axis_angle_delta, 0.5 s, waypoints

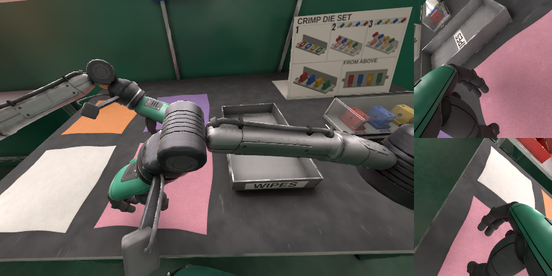R 296 182 42, -1 4 -100, -13 99 4, 50, tips 15 14 124, 23 80 125, 6 79 126, -10 40 66, -22 39 60. L 486 207 39, 0 -2 -100, -13 99 -2, 50, tips 15 -14 124, 24 -79 126, 7 -79 125, -10 -41 66, -21 -39 60. Base. Head 12 28. Camera 225 19 340, 67 18 -71, 20 -98 -6

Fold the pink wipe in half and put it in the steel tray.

right position: -0.2 -0.2 -0.8; rotation: -0.01 0.02 1.00 0.7; gripper: 5.0; thumb: 0.0 0.0 0.0; index: 0.0 0.0 0.0; middle: 0.0 -0.1 0.0; ring: 0.0 0.0 0.0; little: 0.0 0.0 0.0
left position: -0.3 0.1 -0.7; rotation: 0.00 -0.01 1.00 1.0; gripper: 5.0; thumb: 0.0 0.0 0.0; index: 0.0 0.0 0.0; middle: 0.0 0.0 0.0; ring: 0.0 0.0 0.0; little: 0.0 0.0 0.0
